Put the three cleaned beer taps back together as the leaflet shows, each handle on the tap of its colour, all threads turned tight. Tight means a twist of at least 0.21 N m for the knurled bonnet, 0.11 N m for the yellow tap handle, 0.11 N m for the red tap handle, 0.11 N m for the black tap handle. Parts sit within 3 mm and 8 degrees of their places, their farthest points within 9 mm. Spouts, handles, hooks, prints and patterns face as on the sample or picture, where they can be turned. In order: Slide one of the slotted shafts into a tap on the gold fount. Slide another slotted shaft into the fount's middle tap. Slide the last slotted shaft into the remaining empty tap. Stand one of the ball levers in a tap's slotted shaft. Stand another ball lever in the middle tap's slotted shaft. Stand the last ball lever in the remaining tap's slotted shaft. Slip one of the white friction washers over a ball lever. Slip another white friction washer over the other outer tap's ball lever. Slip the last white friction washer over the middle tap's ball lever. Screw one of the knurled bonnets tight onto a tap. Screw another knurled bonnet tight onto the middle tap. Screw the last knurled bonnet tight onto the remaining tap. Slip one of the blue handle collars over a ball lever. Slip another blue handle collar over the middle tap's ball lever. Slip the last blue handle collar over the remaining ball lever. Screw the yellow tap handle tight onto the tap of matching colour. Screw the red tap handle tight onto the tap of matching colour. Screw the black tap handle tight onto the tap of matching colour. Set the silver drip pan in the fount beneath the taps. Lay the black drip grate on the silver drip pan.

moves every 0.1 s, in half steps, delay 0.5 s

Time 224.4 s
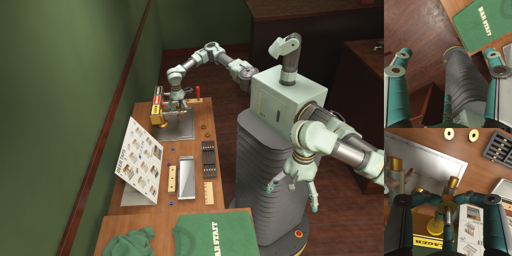C540 R457750589500600500473500404026t500478631i519510632m482510632e514678630 L567688387500600500400500503142t500582647i571459647m429459647e629656369

R506496500500502500500
hold
hold
hold
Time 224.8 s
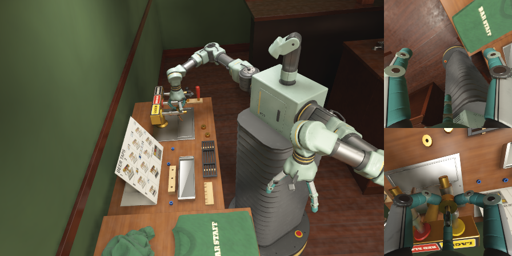C540 R457750589500600500433500426026t500478631i519510632m482510632e514679630 L567688387500600500400500503142t500582647i571459647m429459647e629656368

Rt500505498i492497496m509495495
Rt500501499i498499499m502499499
Rt500499500i501500500m499500500
Rt500497500i502501500m498501500
Rt500496500i503501500m498501500
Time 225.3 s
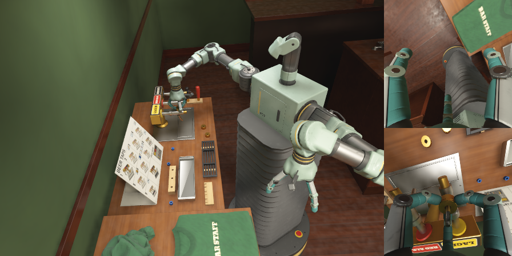C540 R457750589500600500431500427027t500478631i519511632m481510632e514679630 L567688387500600500400500503142t500582647i571459647m429459647e629656368

Rt500495500i504502500m496502500
R502498500m496502499
Rt500498501
Ri501501500m499501500
hold
R502498500500488500500
R502496500500458500500
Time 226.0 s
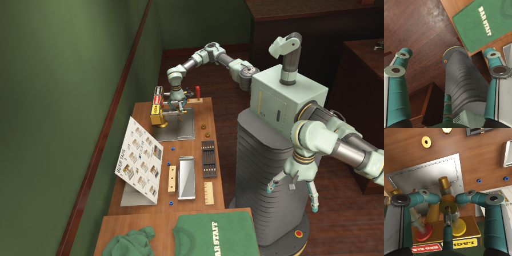C540 R457750589500600500432500427035t500474631i522512632m478512633e514679630 L567688387500600500400500503142t500582647i571459647m429459647e629656368

R502496500500424500500
R502496500500392500500
R502498500500372500500
R502498500500362500500
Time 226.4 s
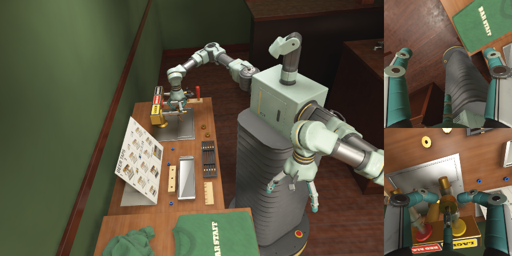C540 R457750589500600500432500427040t500472632i524513632m476514632e514679630 L567688387500600500400500503142t500582647i571459647m429459647e629656368

R502498500500358502500e498500502
R502496500500356502500
R504496500500356502500
R504496500500354500500
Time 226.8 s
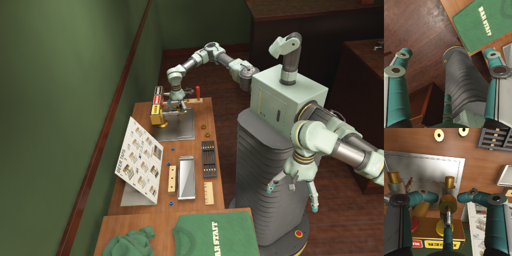C540 R457750589500600500468500405040t500472632i524513632m476514633e514678630 L567688387500600500400500503142t500582647i571459647m429459647e629656368

R504498500502354500500
R502498500502356500500
R502498500500356500500e496502500
R502496500500356500500
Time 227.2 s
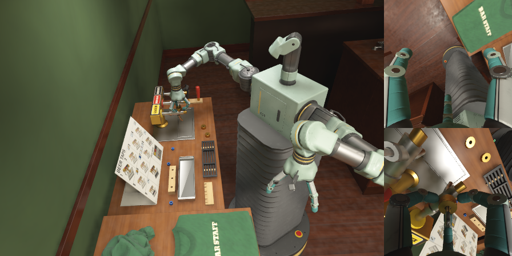C540 R457750589500600500545500411040t500472632i524513632m476514633e514678630 L567688387500600500400500503142t500582647i571459647m429459647e629656368

R502496500500356500500
R502496502500356500500
R502498502500354500500
R502498500500354500500
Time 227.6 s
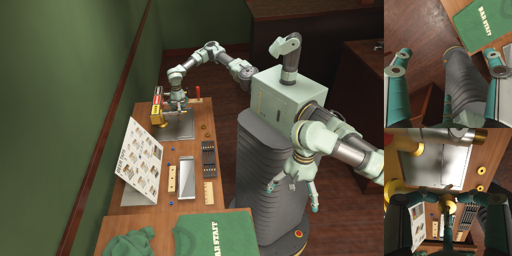C540 R457750589500600500596500471040t500472632i524514632m476514633e514677629 L567688387500600500400500503142t500582647i571459647m429459647e629656368

R502498500500354500500
R502498500500356500500e496502500
R502498500500356500500
R502496500500356500500
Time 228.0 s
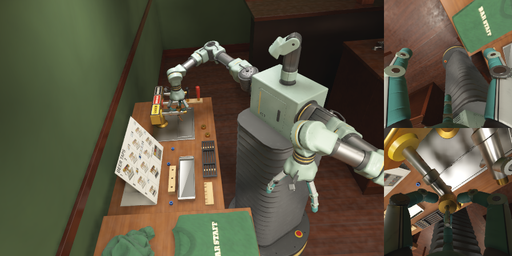C540 R457750589500600500587500549040t500472632i524514632m476514633e514677629 L567688387500600500400500503142t500582647i571459647m429459647e629656368

R502496500500356500500
R502496500500356500500
R504498500500356500500
R502498500500358500500
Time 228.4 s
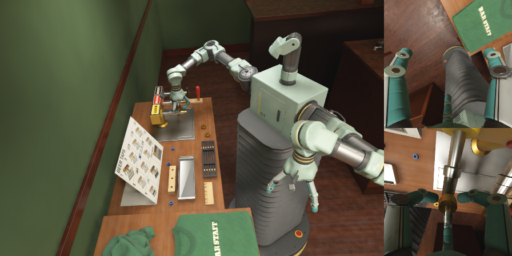C540 R457750589500600500524500597040t500472632i524514632m476514633e514676629 L567688387500600500400500503142t500582647i571459647m429459647e629656368

R504498500500368500500e498502500
R502496500500386500500
R502496500500412500500
R502496500500444500500
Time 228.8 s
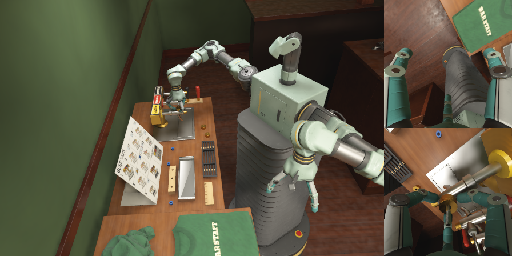C540 R457750589500600500439500579040t500472632i524514632m476514633e513675629 L567688387500600500400500503142t500582647i571459647m429459647e629656368

R502498500
hold
Rt500506500i496498500m504498500
hold
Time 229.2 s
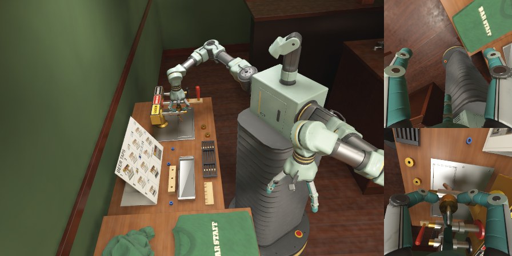C540 R457750589500600500404500530040t500472632i524514632m476514633e513675629 L567688387500600500400500503142t500582647i571459647m429459647e629656368

Ri496498500m504497500
Rt500503500i496498500m504497500
Rt500498500i496498500m504497500
Rt500499499i498499499m502499499
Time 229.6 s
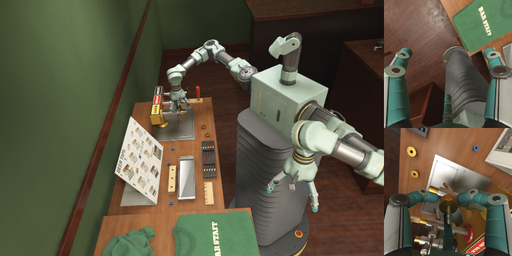C540 R457750589500600500401500512040t500472632i524513632m476514633e513675629 L567688387500600500400500503142t500582647i571459647m429459647e629656368

Rt500503497i493496495m507496495
Rt500508496i488493492m512494492
R504498500500512500500t500506497i490495494m510495494
R504496500500542500500
R504496500500578500500
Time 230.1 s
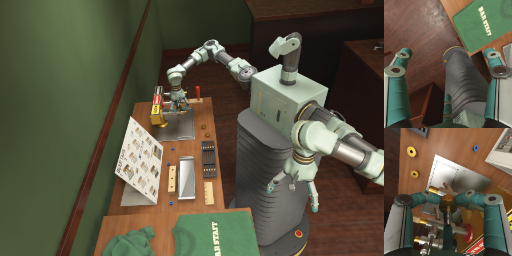C540 R457750589500600500401500512030t500477633i520511633m480511633e513675629 L567688387500600500400500503142t500582647i571459647m429459647e629656368

R504496500500612500500
R504496500500632500500t500506497i489495493m510494493
R504496500500642500500i488494493m511493493e500506502
R504496500500646500500t500508496i487494492m512492492
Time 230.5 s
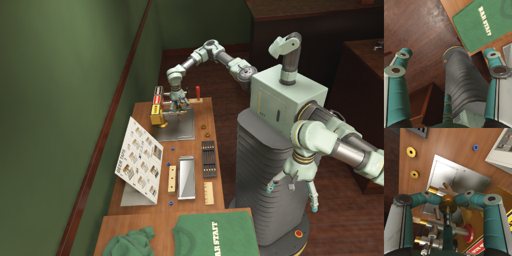C540 R457750589500600500401500515027t500478631i519510632m482511632e513675629 L567688387500600500400500503142t500582647i571459647m429459647e629656368

R504496500500648502500i486494492
R504496500500648502500
R504496500500648502500
R504496500500648500500e498510502
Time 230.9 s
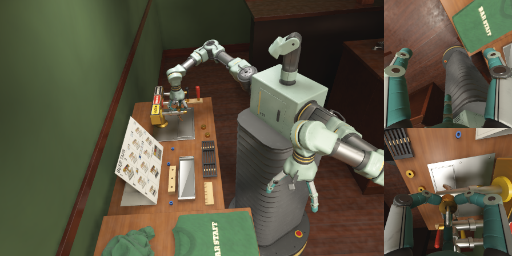C540 R457751589500600500427500569027t500478631i519510632m482511632e513675629 L567688387500600500400500503142t500582647i571459647m429459647e629656368

R502496500500648500500
R502496500500648500500
R502496500500648500500
R504496500500648500500
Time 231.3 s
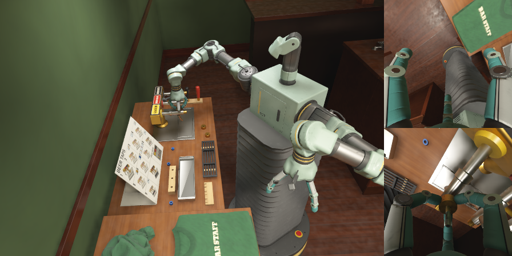C540 R457751589500600500501500600027t500478631i519510632m482511632e514675629 L567688387500600500400500503142t500582647i571459647m429459647e629656368

R504496500500648500500
R504496502500648500500
R504496502500648500500e498508500
R504496502500648500500
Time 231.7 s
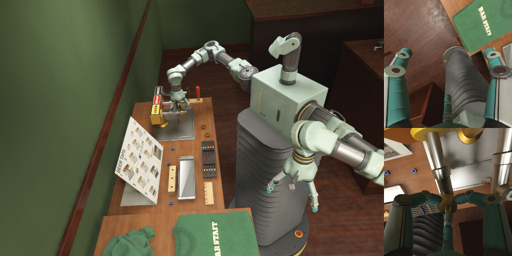C540 R457751589500600500574500567027t500478631i519510632m482510632e514676629 L567688387500600500400500503142t500582647i571459647m429459647e629656368

R504496502500650500500
R504496502500638500500
R504496500500612500500
R504496500500584500500
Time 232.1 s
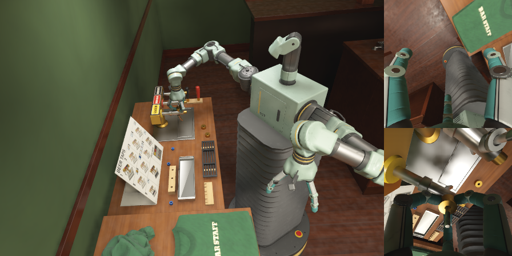C540 R457751589500600500598500481027t500478631i519510632m482510632e514677630 L567688387500600500400500503142t500582647i571459647m429459647e629656368

R504496500500566500500
R504496502500560500500
R504496502500556500500t500508495i486495491
R504496502500556500500e498508500 Le496500498
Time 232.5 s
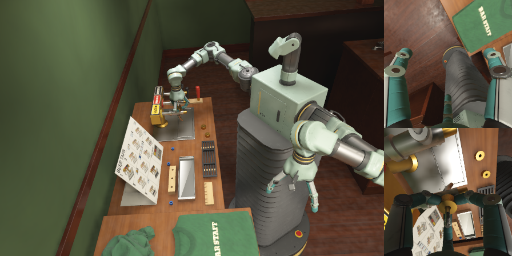C540 R457751589500600500558500418027t500478631i519510632m482510632e514677630 L567688387500600500400500503142t500582647i571459647m429459647e629656369

R504496500500556500500
R504496500500556500500
R504496500500556500500
R504496500500556500500
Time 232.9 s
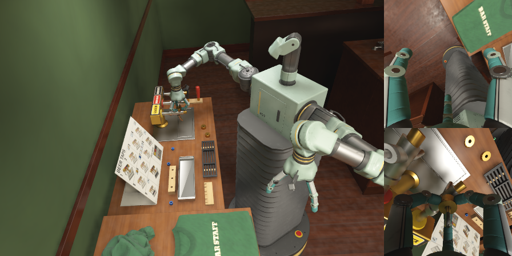C540 R457751589500600500529500404027t500478631i519510632m482511632e514677630 L567688387500600500400500503142t500582647i571459647m429459647e629656369

R504496500500556500500
R504496500500552500500i485497492m511490492
R504496500500542500500
R504496500500532500500
